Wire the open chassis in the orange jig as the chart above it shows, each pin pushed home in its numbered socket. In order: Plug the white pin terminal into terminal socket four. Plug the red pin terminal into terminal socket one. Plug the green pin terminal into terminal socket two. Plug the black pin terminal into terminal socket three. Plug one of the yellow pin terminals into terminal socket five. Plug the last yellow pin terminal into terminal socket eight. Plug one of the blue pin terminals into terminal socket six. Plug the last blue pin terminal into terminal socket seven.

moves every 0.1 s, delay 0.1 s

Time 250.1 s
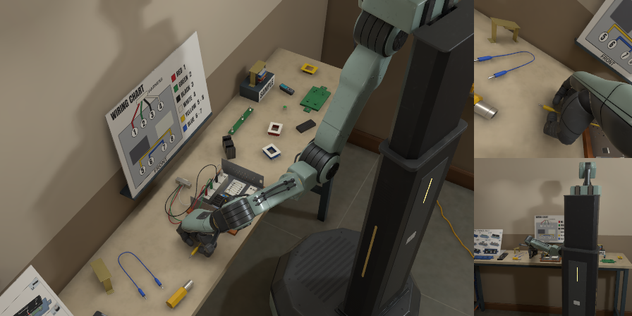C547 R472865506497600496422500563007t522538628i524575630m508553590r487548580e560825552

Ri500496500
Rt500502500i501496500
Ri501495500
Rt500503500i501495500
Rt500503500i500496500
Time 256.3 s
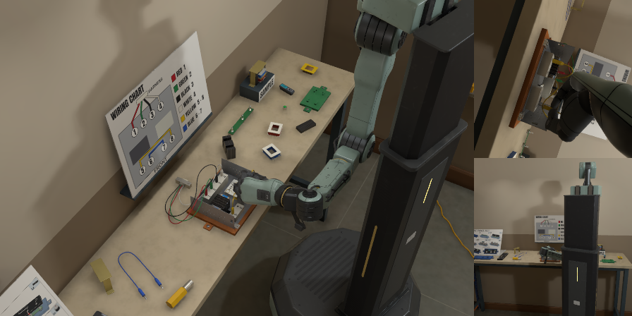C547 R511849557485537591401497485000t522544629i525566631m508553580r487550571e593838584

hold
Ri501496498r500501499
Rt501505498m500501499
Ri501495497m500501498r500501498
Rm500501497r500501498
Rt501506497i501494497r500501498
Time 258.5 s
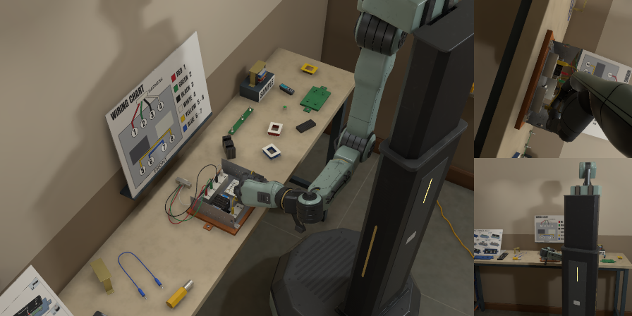C547 R511852557484538591401497485000t521545629i525566631m508554576r487552568e593838585

R500500500t502509496i502491495m500500501
Rt502504498i501497497m500501504r500498505
R500499500500500501500t501499500i500503499m500497508r500497509
Rt501497500i499505499m500498510r500499508
R500498500i499506500m500499506r500499507
R500498501499500500500i499503500m500500503r500499504
R500496502499501501500i500501500m500500503
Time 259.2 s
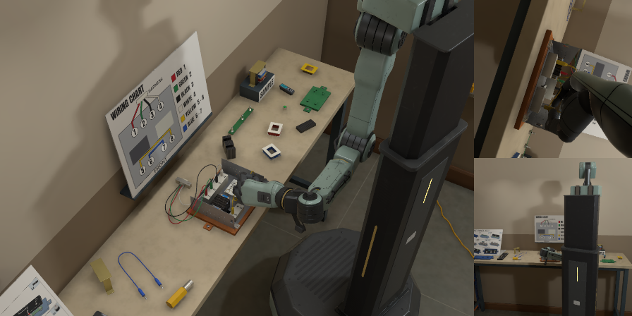C547 R511851558484538591401496484001t522542629i524571630m508552586r487549579e593838585

R500494502499501501500m500500503
R500493502498501501500
R500494502
R500496501499500501500
R500499501500500501500
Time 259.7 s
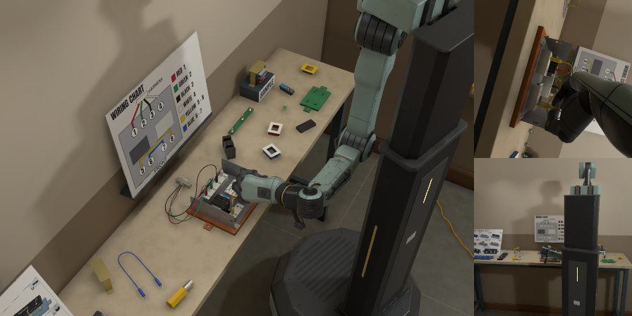C547 R511848558485540590401494486001t522542629i524571630m508552589r487548579e593838585

R500500500
hold
Rt500502500i500499500
Rt500505500i500495500
hold
Rt500504500i501495500
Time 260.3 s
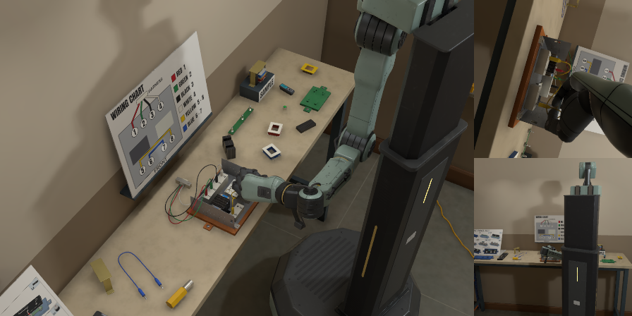C547 R511848558485540590401493486000t522544629i524569631m508552589r487548579e593838585

Rt500503500i501495500
Rt500503500i501495500
Rt500504500i501495500
Rt500505500i501495499
Rt500501499i500499499
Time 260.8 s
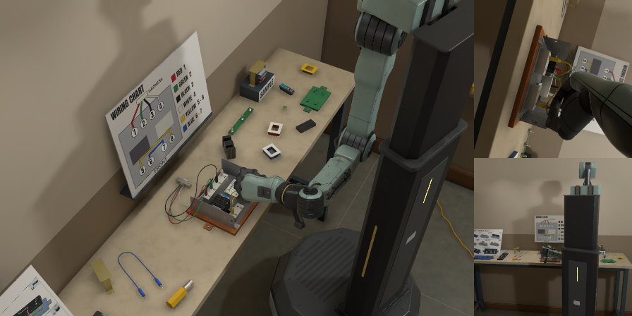C547 R511848558485540590401493486000t523548630i526564632m508552589r487548579e593838585

Rt501507496i501493496m500500499r500500499
Rt501512492i502488492m500500496r500500497
Rt502516490i503484490r500500496
Rm500500496
R500502500m500500496r500500497
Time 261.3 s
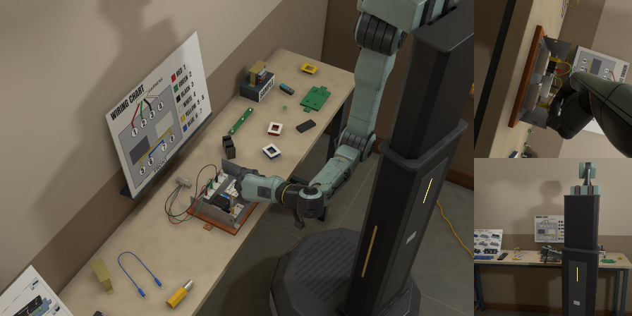C547 R511848558485540590401493486000t523549629i525561630m508552586r487548576e593838585

R500504500t501511494i502490494m500500496r500500497
R500506500t501509495i502492495m500500496r500500497
R500508501t501506497i501494497m500500496r500501497
R500509501t501504498i500496498m500501498
R500510501m500500501r500501500
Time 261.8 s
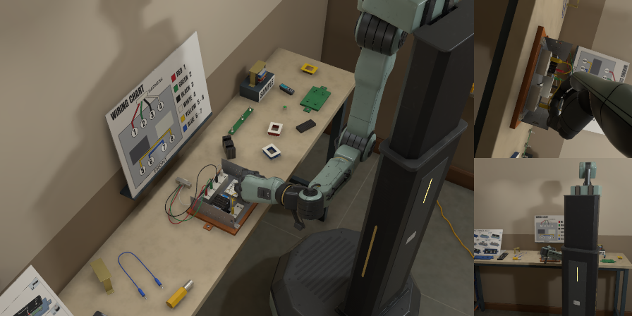C547 R511850558484540590401493486000t522550628i526562631m508553579r487549572e593838585

R500508500m500500503r500501502
R501509501m500500504r500500503
R501509501
R500510501t504504498i501493496
hold
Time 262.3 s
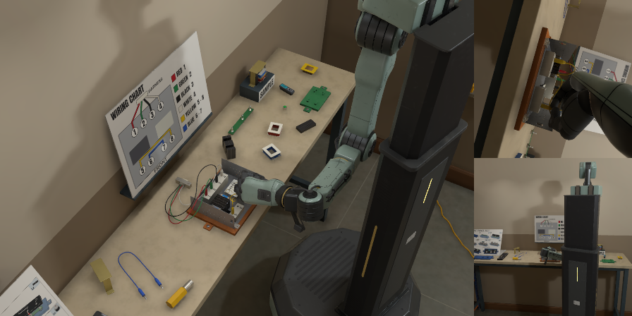C547 R511851558484540590401493486000t517550628i525564631m508553583r487549574e593838585

Rt506506498i501492496m500500499r500500499
hold
Rt507505499i502493497
Rt507503500i501495498
Rm500500501r500500501
Rt507504499i500494497
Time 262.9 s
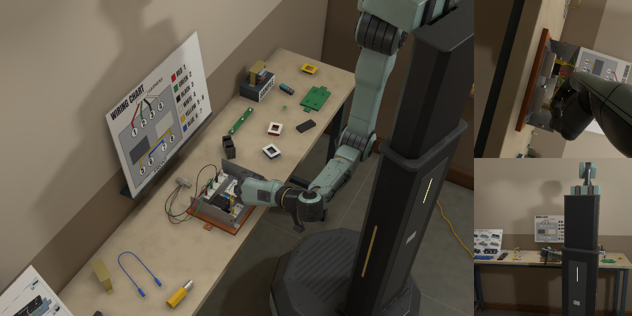C547 R511852558484541590401493486000t516549627i525563631m508553582r487549573e593838585

hold
Rt507503499m500500501
R501504501501500500500t506501500i500498498m500500502r500500502
R500500501500500500500t505496501i500504499m500500503r500499504
R500499501500500500500t504492501i499509500r500499505
Rt504491501i499509500m499500503
R501497498t505493501m499500503
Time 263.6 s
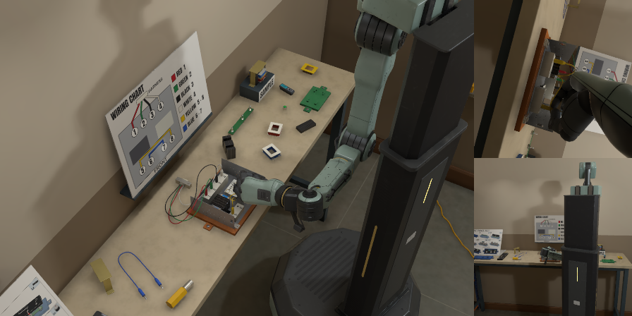C547 R511851558484541590401492486000t520543628i524571631m508553586r487548579e594838586

R501492496t503497500
R501487493m500500502
R502484489
R502481483
R501479480
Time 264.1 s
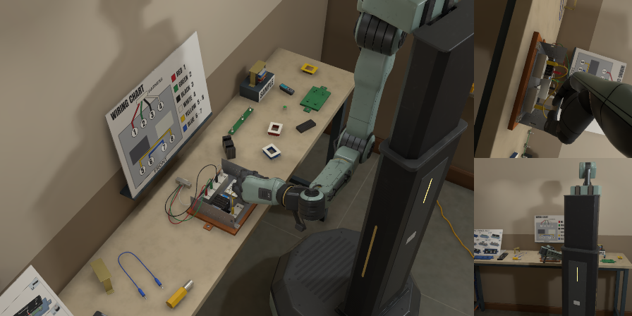C547 R511845554484541590401492486004t523539628i524573630m508553589r487548579e591838581

R499479480
R498483483
R499490490
R500496497
hold
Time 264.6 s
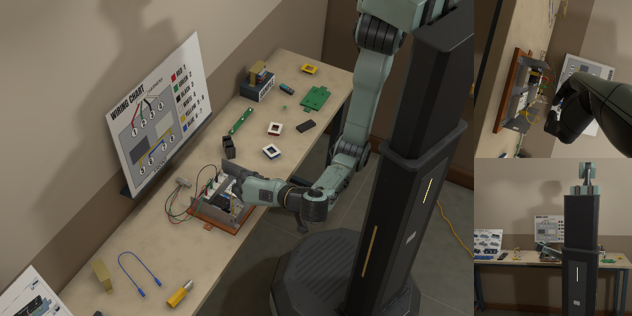C547 R511837546484541590401492486004t523539628i524573630m508553589r487548579e588837573

hold
hold
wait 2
R495499496497499499500
R491497492493499497500
R487495489490498495500
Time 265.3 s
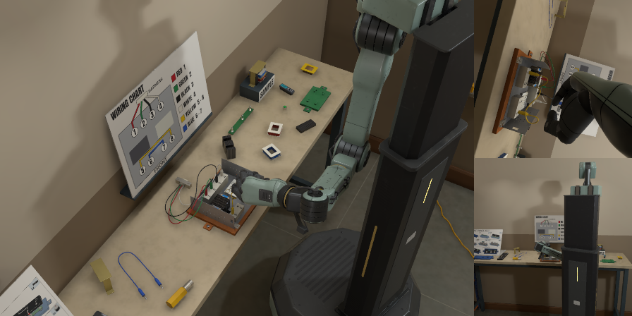C547 R510836544484544588401493485004t523539628i524573630m508553589r487548579e586836571

R483494486488497494500
R479493483486496494500
R477492481485495494500
R475491479484494494500
R474491479483493494500
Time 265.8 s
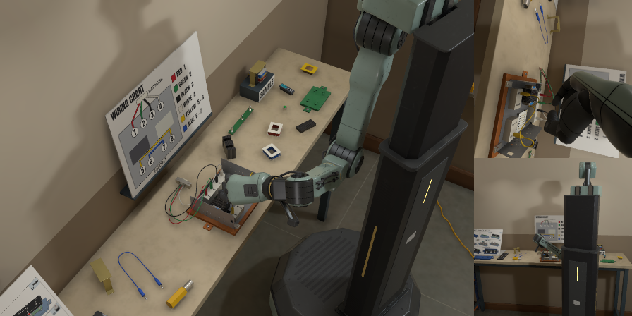C547 R499834535485566574402500480004t523539628i524573630m508553589r487548579e578833563

R472494479483493495500
R471497479484493495500
R470500480484494494500
R469504480483494494500
R469509479484494493500
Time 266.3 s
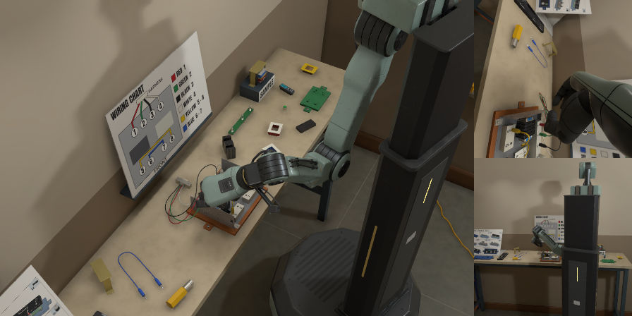C547 R481833521487588546406504466004t523539628i524573630m508553589r487548579e565829558

R469513479484494492500
R470516480484494492500
R471518480484494491500
R472519480485494491500
R473520480485494491500
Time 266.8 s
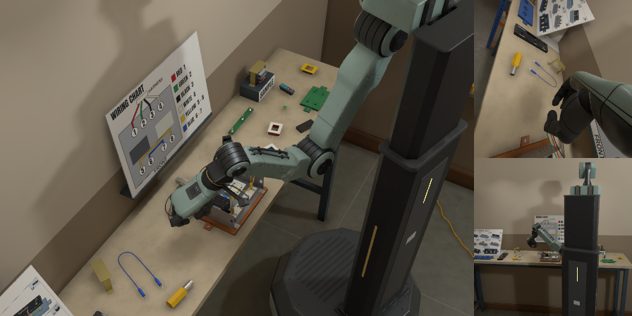C547 R466841510498598521411508456004t523539628i524573630m508553589r487548579e552823558

R474520479484494491500
R475518478484494491500
R476517479484494492500
R477516479484495493500
R478515481483497493500
